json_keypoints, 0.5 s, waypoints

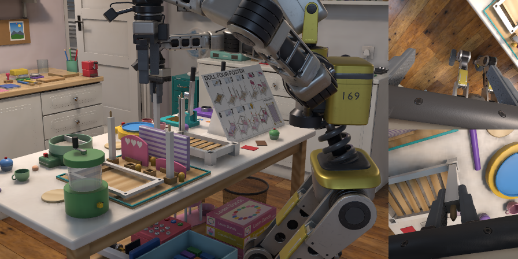R 540 -372 195, 0 -1 -100, 83 -56 1, 17. L 427 283 400, 0 0 -100, 0 -100 0, 110. Base. Camera 199 1369 580, 11 -96 -27, -99 -11 0
{"right": {"points": [539.6, -371.2, 315.4, 524.7, -361.4, 195.3, 555.7, -382.3, 195.5]}, "left": {"points": [426.7, 282.8, 520.1, 426.8, 217.7, 400.2, 426.7, 347.7, 400.1]}, "base": [0.0, 0.0, 0.000]}

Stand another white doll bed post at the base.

{"right": {"points": [539.7, -370.8, 281.4, 531.9, -366.2, 161.3, 548.5, -377.5, 161.5]}, "left": {"points": [426.2, 282.5, 520.4, 426.3, 217.4, 400.5, 426.2, 347.4, 400.3]}, "base": [-0.5, 0.0, 0.000]}
